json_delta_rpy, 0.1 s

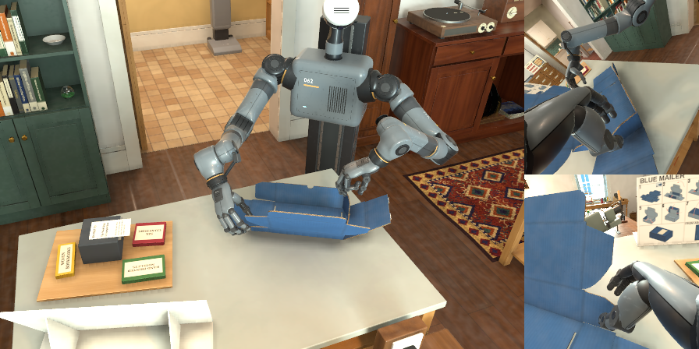R 734 -74 868, -21 61 -77, 97 21 -10, 44, tips 17 16 124, 26 77 125, 6 77 124, -15 77 121. L 516 202 908, 1 0 -100, -32 95 0, 33, tips 17 -22 124, 26 -72 124, 6 -72 125, -13 -40 67. Base. Camera 1755 355 1829, -76 -28 -58, -36 93 1

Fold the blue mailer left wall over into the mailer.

{"right": {"position": {"x": -1.3, "y": 3.9, "z": -4.5}}, "left": {"position": {"x": -0.3, "y": -0.8, "z": -9.9}, "grip": 0.35}}
